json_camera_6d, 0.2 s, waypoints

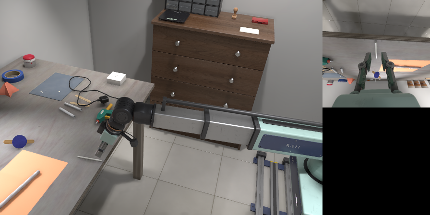R -232 164 1105, -47 67 58, -18 57 -81, 28. Base. Camera 855, 6 -81 -58
{"arm": {"position": [-0.232, 0.164, 1.105], "rotation": [0.867, 0.478, 0.143, -0.178, 0.565, -0.805], "gripper": 0.028}, "base": [0.000, 0.000, 0.000]}

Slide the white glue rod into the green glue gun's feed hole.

{"arm": {"position": [-0.247, 0.181, 1.122], "rotation": [0.867, 0.478, 0.143, -0.178, 0.565, -0.805], "gripper": 0.029}, "base": [0.000, 0.000, 0.000]}
